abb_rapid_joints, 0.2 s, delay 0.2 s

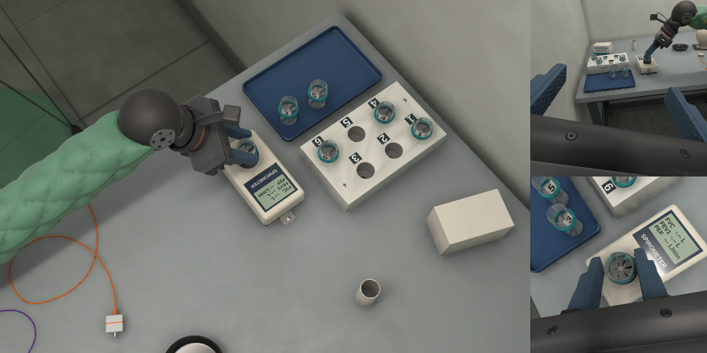R joints 15 35 -29 111 -153 67 19, 755 -224 89, 59 20 -78, 32 -95 0, 35. L joints -16 17 17 130 -88 61 -75, 548 267 265, 59 -80 -7, -78 -54 -31, 110. Torso joints 843. Camera 829 -683 1076, -4 38 -92, 100 6 -1
T_ROB_R: MoveAbsJ [14.8,35.1,-29.1,111.0,-153.5,66.7,19.0], vmax, fine, tool0;
T_ROB_R: g_MoveTo 35.0;
T_ROB_L: MoveAbsJ [-16.4,16.9,16.6,130.4,-88.4,61.4,-75.1], vmax, fine, tool0;
T_ROB_L: g_MoveTo 110.0;
Set_torso [842.7];

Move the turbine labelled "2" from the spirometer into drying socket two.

T_ROB_R: MoveAbsJ [17.2,35.6,-28.4,113.5,-151.5,71.0,19.7], vmax, fine, tool0;
T_ROB_R: g_MoveTo 25.9;
